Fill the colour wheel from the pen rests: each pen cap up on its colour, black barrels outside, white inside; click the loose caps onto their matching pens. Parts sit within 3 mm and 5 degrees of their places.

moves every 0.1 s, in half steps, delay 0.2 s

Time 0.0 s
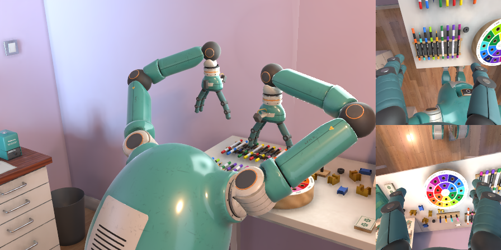C518 R559633578500600501429500570126t500425646i512574647m488574647e603594520 L516626652500600500572500430126t500575645i512426647m488426647e447595661

hold
R500496500 L500496500
R500488500e508506513 L500486500e505500507
R500474498e512504520 L500474498e508494509
R500464500e507492519 L500464500e507482507
R500454500502500498500e503482516 L498454498502500500500e509476505
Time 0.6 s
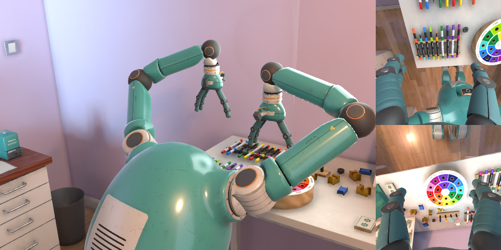C518 R559631578500600501429500570126t500425646i512574647m488574647e604594521 L516624652500600500572500430126t500575645i512426647m488426647e448595662

R498444498e501476516 L498444498e511470502
R500448498e498472513 L500446498e508466499
R500454500e497470507 L500454500e504464497
R500460500e496468503 L500460500500500500500e500466498
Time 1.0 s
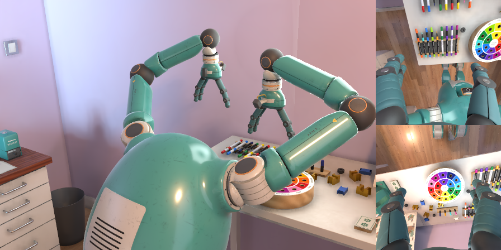C518 R558619578501600502429500570126t500425646i512574647m488574647e605589525 L516612652500600501572500430126t500575645i512426647m488426647e450587662

R500460500e496466501 L500460500e499464496
R498460498e496466501 L500460498e499462496
R498456498e494464501 L498454498e499460494
R500456500502500498500e493462497 L498456500502500498500e497460492
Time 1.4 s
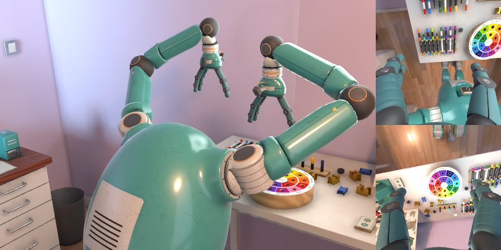C518 R558610578501600501429500570126t500425646i512574647m488574647e604582526 L516603652500600501572500430126t500575645i512426647m488426647e451579662

R500462500e493466497 L500460500e497462494
R498458498e493464495 L500458498e499458492
R498458498e490460492 L500458498e496454489
R500460500e490462492 L498460498e496458489
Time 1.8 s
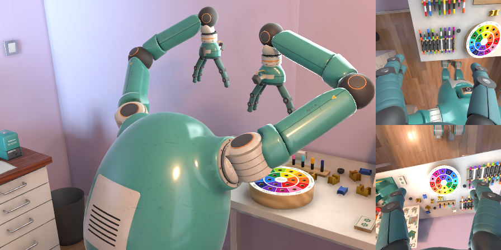C518 R558600578502600502429500570126t500425646i512574647m488574647e602574525 L516593651501600502572500430126t500575645i512426647m488426647e450570660

R500460500e488462490 L500460500e498458486
R500462500e486466488 L500464500e497460484
R502470502e486472488 L500470502e497464484
R502474502500500502500e483474485 L503476504498500500500e497466480
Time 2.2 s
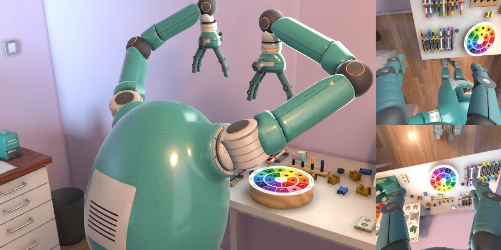C518 R558592577502600502429500570126t500425646i512574647m488574647e599566523 L515584651501600501572500430126t500575645i512426647m488426647e449562657

R505490503498500502500e486490492 L505492505498500502500e503482485
R505502505496500503500e495508505 L507506505498500502500
R505508505 L505510505
hold
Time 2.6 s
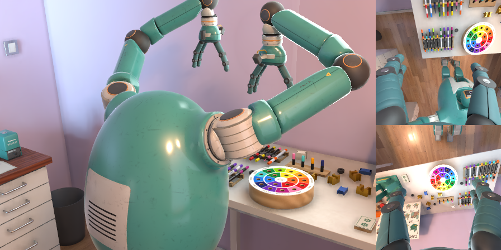C518 R558589578500600500429500570126t500425646i512574647m488574647e597563522 L516582652500600500572500430126t500575645i512426647m488426647e450557654

hold
hold
hold
B499501496
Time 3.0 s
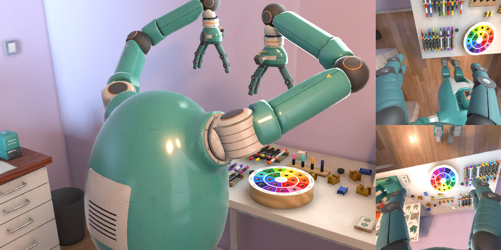C518 R559589578500600500429500570126t500425646i512574647m488574647e597564522 L516582652500600500572500430126t500575645i512426647m488426647e450558654

B497502490
B494503481
B491505473
B488507465
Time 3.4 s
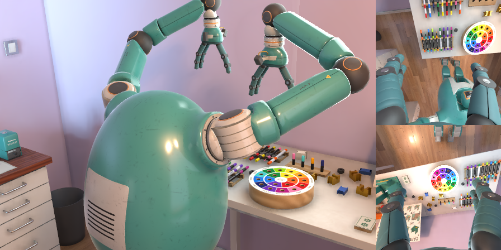C518 R559589576500600500431500572126t500425646i512574647m488574647e595564518 L519582651500600500570500428126t500575645i512426647m488426647e452558655

B485508458
B483510450
B482511444
B480512438
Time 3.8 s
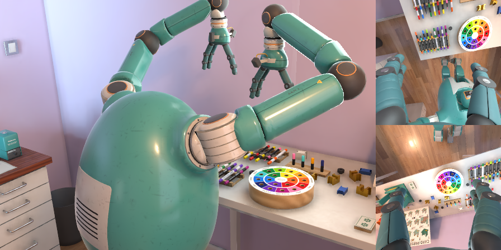C518 R557589565500600500439500579126t500425646i512574647m488574647e589564507 L525582644500600500562500421126t500575645i512426647m488426647e458557655

B479513433
B477515428
B476516425
B475516422
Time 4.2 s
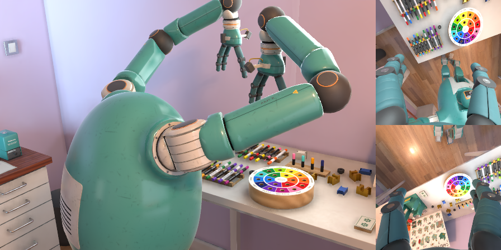C518 R550589544500600500458500591126t500425646i512574647m488574647e566564479 L536582629500600500543500410126t500575645i512426647m488426647e474557654

B474516419
B473517417
B473517417
B474517417
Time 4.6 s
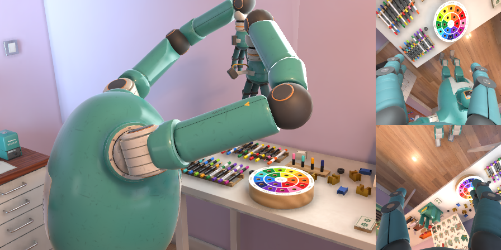C518 R537589524500600500481500598126t500425646i512574647m488574647e537564456 L544582609500600500520500402126t500575645i512426647m488426647e490557648

B474517418
B474517420
B475516423
B476515426
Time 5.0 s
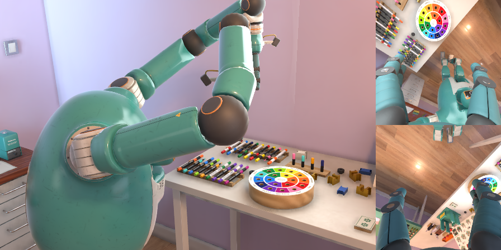C518 R522589509501600500503500600126t500425646i512574647m488574647e511564444 L547582590500600500498500400126t500575645i512426647m488426647e501557642

L500500500 B478514430
B479513435
B481512441
B483510447
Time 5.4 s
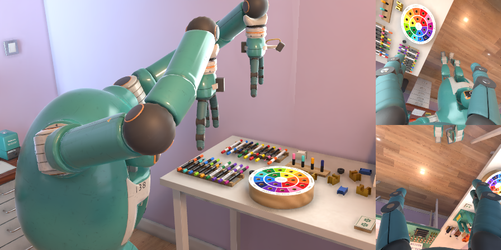C518 R501589497501600500527500596126t500425646i512574647m488574647e471564436 L545582569500600500474500403126t500575645i512426647m488426647e515557629

B485509453
B487508460
B489506468
B492504476
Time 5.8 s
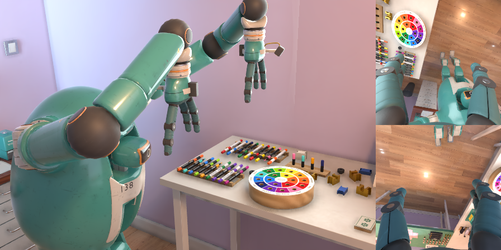C518 R488589492501600500540500591126t500425646i512574647m488574647e449564436 L542582557500600500460500408126t500575645i512426647m488426647e520557620

B495503484
B498501493
hold
hold
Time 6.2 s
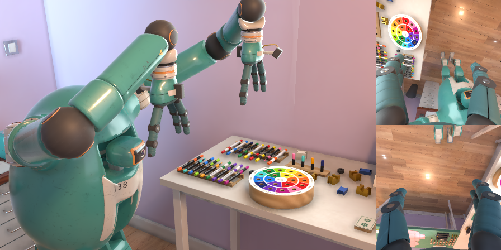C518 R483589490501600500545500589126t500425646i512574647m488574647e441564437 L540582553500600500455500410126t500575645i512426647m488426647e522557617

hold
hold
R496510499 L496492489494504499500t500498500i500502500m500502500e496492501
R491524494500502500500e481500487 L493484471483506497500t500490500i500510500m500510500e494490503
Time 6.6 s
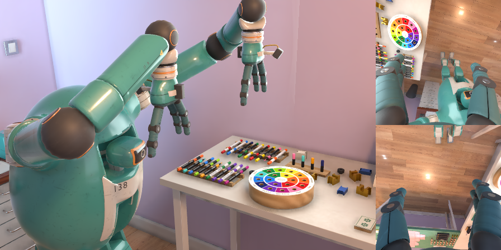C518 R483589490500600500545500589126t500425646i512574647m488574647e441564437 L540582553500600500456500410126t500575645i512426647m488426647e522557617

R481536485500506500500e459490477 L487472451473510495500t500488500i500512500m500512500
R470544479500508500500e442484472 L481462436464516492500t500489500i500511500m500511500
R452548472500512500500e423482467 L472452424454520492500t500492500i500511500m500511500
R437548464500516500500e414494462 L465446415446522491500t500494500i500511500m500511500
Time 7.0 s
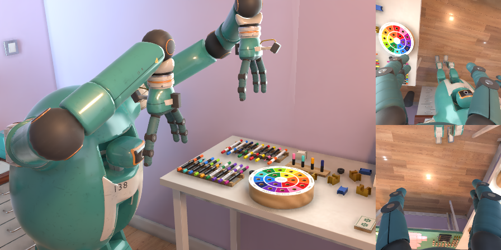C518 R479596487501600500548500588126t500425646i512574647m488574647e434562432 L538577543503598481448486416108t500563646i512438647m488438647e521556617

R437540466500516500500e423506467 L457444416442524492500t500495500i500511500m500511500
R446530473500514502500 L452444423440524492500t500494500i500511500m500511500
R462518482500510502500 L446438436440524492500t500493500i500511500m500511500
R476514490500506502500 L442442447440522494500t500492500i500511500m500511500
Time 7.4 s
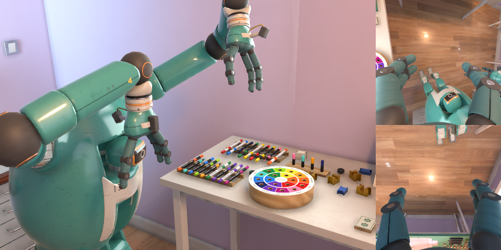C518 R468604481501600499557500582126t500425646i512574647m488574647e421562427 L530566526503585447435461434089t500556646i512450647m488450647e522557618

R487506496 L438436460440522496500t500491500i500512500m500512500
R496500499 L434434473441522498500t500491500i500512500m500512500
R500498500500500500500 L433430488441522498500t500491500i500512500m500512500
L433428502441522500500t500491500i500512500m500512500
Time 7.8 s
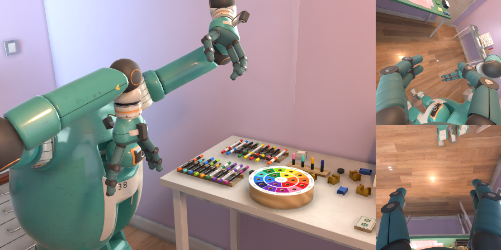C518 R463607479500600500560500580126t500425646i512574647m488574647e414563425 L517551515494555416425442468066t500547646i512464647m488464647e523563623

L435424522441520502500t500489500i500513500m500513500
L440422539442518506500t500488500i500511500m500511500e497542541
L454436553449516511500t500487499i500506499m500506499e494548546
L474458559458512516500t500487499i500504499m500504499
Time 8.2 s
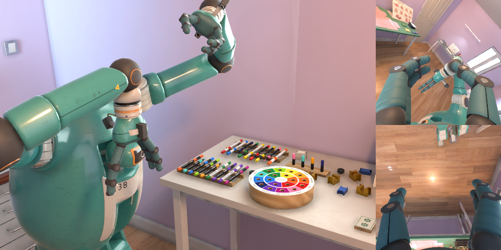C518 R463606479500600500560500580126t500425646i512574647m488574647e414563425 L500532518479509403424436511036t500533646i512480647m488480647e523573632

L494482558470506515500t500497499i500503499m500503499
L511510551483504519500t500493497i500508498m500508498
L531542549496500525500t500495500i500501500m500501500
L547570549509496529500t500497501
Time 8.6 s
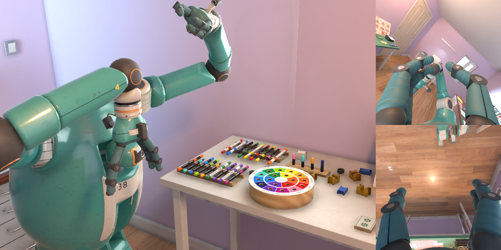C518 R463606479500600500560500580126t500425646i512574647m488574647e413563425 L498527530474484405433432530021t500523645i512485646m488485646e521585643

R500500500 L553590547522496531500t500498501i500497501m500497501
L552600544530496531500t500497499i500502500m500502500
L551604546536498532500t500490496i500508497m500508497
L544604553538500532500t500498500i500501500m500501500
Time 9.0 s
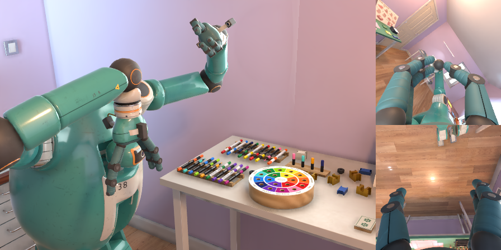C518 R463607479500600500560500580126t500425646i512574647m488574647e413563425 L509545541481491402450415517016t500518645i512485646m488485646e513597656

L535602563540500532500t500502502i500496501m500496501
L529598570540502532500
L519594576540502530500
L514592581537502528500
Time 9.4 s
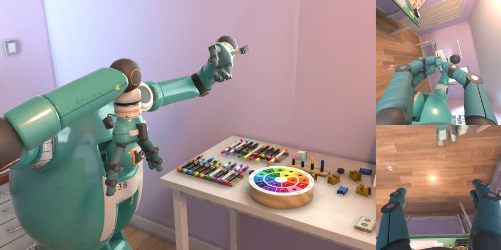C518 R463607479500600500560500580126t500425646i512574647m488574647e413563425 L516565552481512403469405494013t500516645i512486646m488486646e505601664

L509588588533500527500
L506586590531498525500
L504584593530496523500
L503582595528494519500
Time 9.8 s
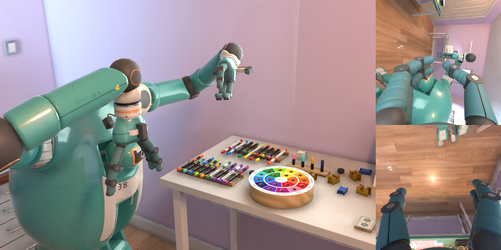C518 R463607479500600500560500580126t500425646i512574647m488574647e413563425 L519587573475533409491406468016t500517646i512484646m488484646e492607674

L501582595525492518500
L501580597525488516500
L501578599525484514500
L499578600524482512500e431514524
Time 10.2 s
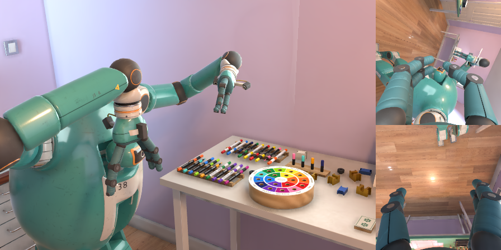C518 R463607479500600500560500580126t500425646i512574647m488574647e413563425 L519605594476546415506413451016t500517646i512484646m488484646e479614679

L499576600522480510500e427510523
L499576600522476508500
L498572602524474508500
L496572604524472508500
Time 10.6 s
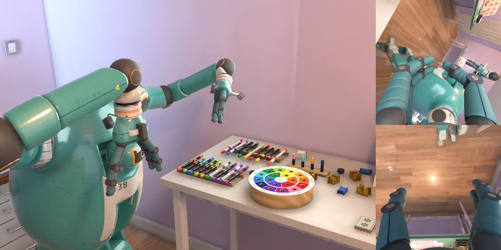C518 R463606479500600500560500580126t500425646i512574647m488574647e413563425 L519621616485558420522423440016t500517646i512484646m488484646e464618684

L494568605523470506500
L488566604525468504500
L484564604525468504500
R500500500 L480562605523468504500
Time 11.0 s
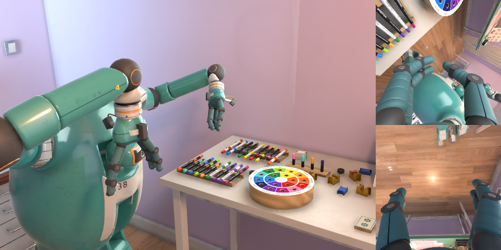C518 R463607479500600500560500580126t500425646i512574647m488574647e413563425 L518637639499571429539435435016t500517646i512484646m488484646e448620686

L474560604523468504500
L467558603525468504500
L461556602525468506500
L457554599523470506500
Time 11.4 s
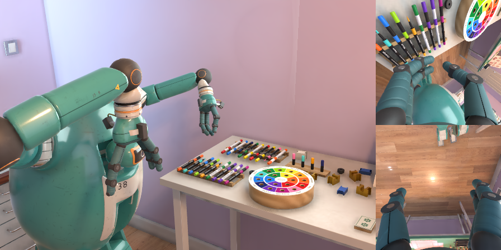C518 R463607479500600500560500580126t500425646i512574647m488574647e413563425 L514649659510581442555446436016t500517646i512484646m488484646e437620686

L458546587519474505500
L462536570515478505500e461504489
L470526548513484504500e476516488
L481516530509490503500e486516490
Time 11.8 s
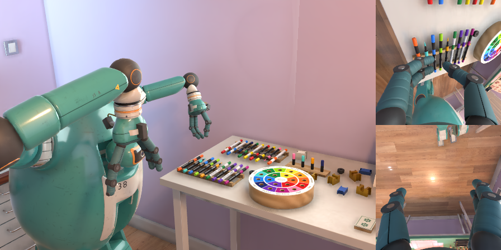C518 R463607479500600500560500580126t500425646i512574647m488574647e413563425 L504660682518589459571459442016t500517646i512484646m488484646e423620684

L492508514e493504497
L497504505e498498500
hold
hold
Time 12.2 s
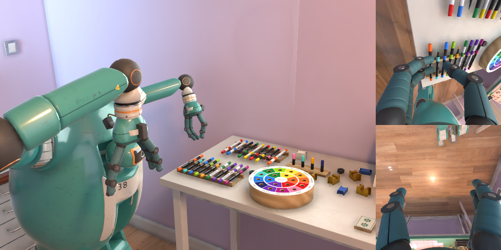C518 R463606479500600500560500580126t500425646i512574647m488574647e413563425 L501663686519591463574462444016t500517646i512484646m488484646e421621683

L500510500
L500522500
L498536500
L498548500
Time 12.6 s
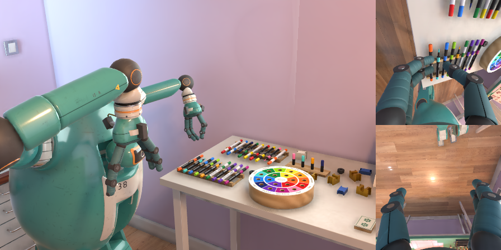C518 R463607479500600500560500580126t500425646i512574647m488574647e413563425 L501665686519591463574462444016t500517646i512484646m488484646e421622682

L498552500
L498550498
L500538498
L500524500
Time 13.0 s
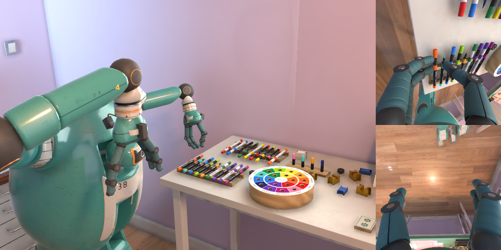C518 R463607479500600500560500580126t500425646i512574647m488574647e413563425 L501675686519591463574462444016t500517646i512484646m488484646e420627680

L500512500
L500504500
hold
hold
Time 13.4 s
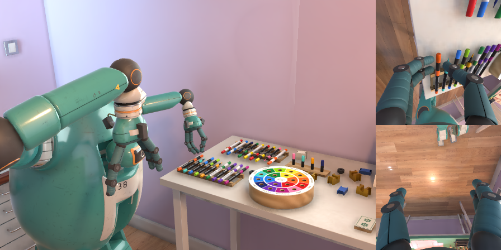C518 R463607479500600500560500580126t500425646i512574647m488574647e413563425 L501679686519591463574462444016t500517646i512484646m488484646e421628680

L503510495
L505520491
L505522491
L505520493
L503516493
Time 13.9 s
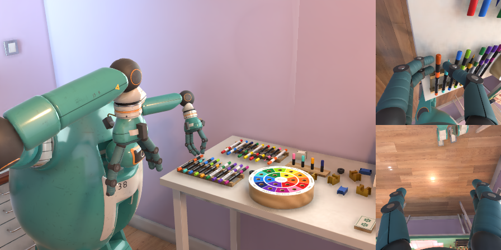C518 R463607479500600500560500580126t500425646i512574647m488574647e413563425 L501682685519591463574462444016t500517646i512484646m488484646e421630679

L501510496
L502504498
hold
hold
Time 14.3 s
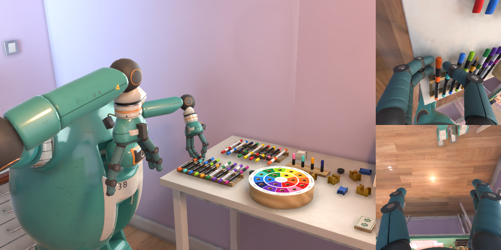C518 R463607479500600500560500580126t500425646i512574647m488574647e413563425 L502684683519591463574462444016t500517646i512484646m488484646e421631678

Lt500495500i500504500m500504500
hold
Lt500494500i500505500m500505500
Lt500497500i500505500m500505500
Lt500498499i500501500m500501500
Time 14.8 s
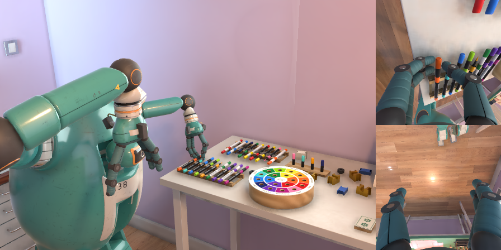C518 R463607479500600500560500580126t500425646i512574647m488574647e413563425 L502684683519591463574462444010t500514646i512487647m488486647e421631678

Lt500494497i500503498m500503498
L500498500t500492496i500504498m500504498
L500484500
L500468500i500505498m500505498
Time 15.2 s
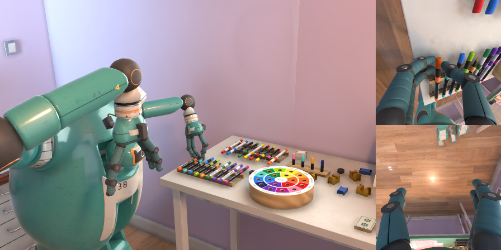C518 R463607479500600500560500580126t500425646i512574647m488574647e413563425 L502684683519591463574462444008t500513646i512487647m488487647e421631678

L502456498500502500500m500506498
L509452492500506498500
L525454479496514491500
L542460464493526483500
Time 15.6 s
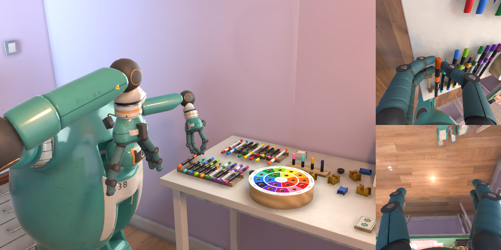C518 R463607479500600500560500580126t500425646i512574647m488574647e413563425 L502677683519591463573462443007t500512645i512488646m488487647e421628680

L561460444490538475500
L577456432489546470500
L584454426487548464500
L584456426489546461500
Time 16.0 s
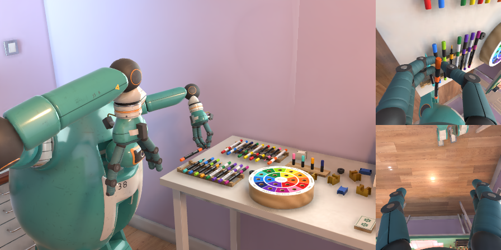C518 R463607479500600500560500580126t500425646i512574647m488574647e413563425 L513668673522586454553449432007t500512645i512488646m488487647e431630682

L584456426490544457500
L584454424490544455500
L584454424490542455500
L584456426492538453500
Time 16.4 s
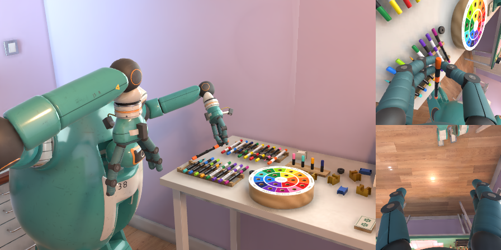C518 R463607479500600500560500580126t500425646i512574647m488574647e413563425 L532658657528574439509434425007t500512645i512488646m488487647e447635680

L584456426491536451500
L584456424491534451500
L584454424493532448500
L584456424495530446500e583524453
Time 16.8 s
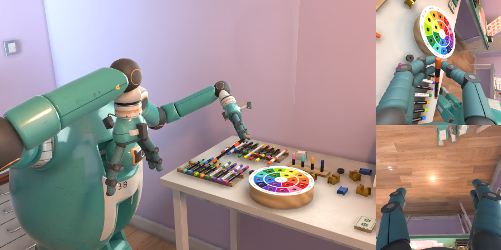C518 R463607479500600499560500580126t500425646i512574647m488574647e413563425 L550648640531559425464434434007t500512645i512488646m488487647e465639674

L584460424494526444500
L586466422494524442500
L588470422493522438500
L588480422493520438500
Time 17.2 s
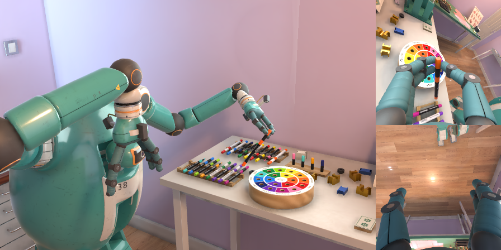C518 R463607479500600500560500580126t500425646i512574647m488574647e414563424 L566639625533544417432450447007t500512645i512488646m488487647e479643666

L577490432497516446500
L563496444496510456500
L544500460498506466500
L530502472498504478500
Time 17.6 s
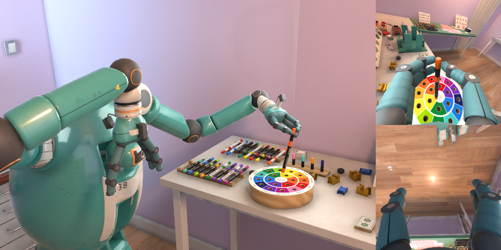C518 R463607479500600499560500580126t500425646i512574647m488574647e414563425 L586634607534523409408487462007t500512645i512488646m488487647e497645649

L516502487500500488500
hold
hold
hold
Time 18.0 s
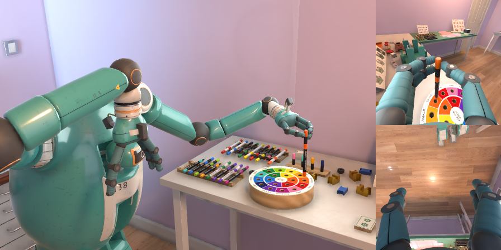C518 R463607479500600500560500580126t500425646i512574647m488574647e414563425 L592634601535517408407500464007t500512645i512488646m488487647e500645645

hold
L500510498502500502500
L499520496504500501500
L499522496504500501500
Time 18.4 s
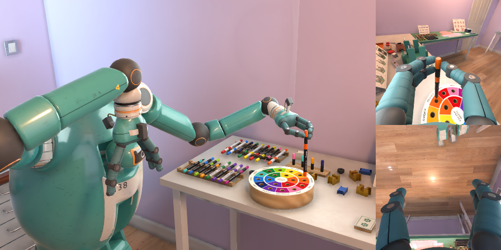C518 R463607479500600500560500580126t500425646i512574647m488574647e414563425 L592635601535518408407500464007t500512645i512488646m488487647e500645645

L500518498
L500518500
L500520502502500502500
L502522500513500506500
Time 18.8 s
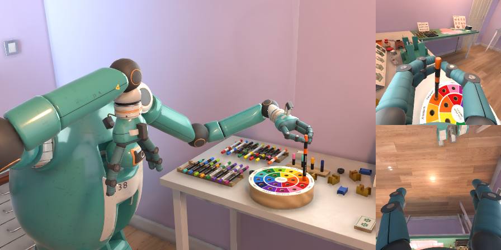C518 R463607479500600500560500580126t500425646i512574647m488574647e414563424 L592639601535520409407501464007t500512645i512488646m488487647e500646644

L502526500524500508500
L500528498526500510500t500494498m500506497
L500530498526500512500
L500528500522500508500
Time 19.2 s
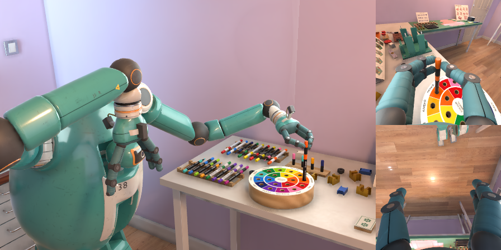C518 R463607479500600500560500580126t500425646i512574647m488574647e414563425 L592645601534534412407501464007t500512645i512488646m488488646e500644646

L500520500513500506500
L500512500507500503500
hold
L500502500
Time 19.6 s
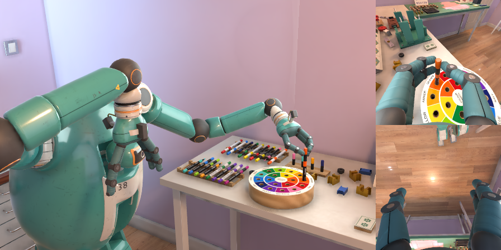C518 R463607479500600500560500580126t500425646i512574647m488574647e414563424 L592650601532545417407500464007t500512645i512488646m488489646e501642647

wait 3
L500500500t500497499i500502499m500502499
L500498498t500501500i500501500m500501500
L500494498t500502500i500498500m500499500
L500490500t500503500i500497500m500497500
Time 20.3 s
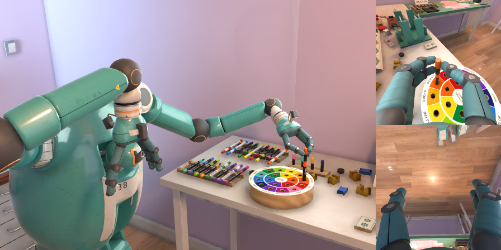C518 R463607479500600500560500580126t500425646i512574647m488574647e414563425 L592650601532545417407500464007t500512646i512488646m488488646e501642647

L500478500i500497500m500497500
L500466500t500502500
L498454502
L495448505499498504500t500502500m500499501
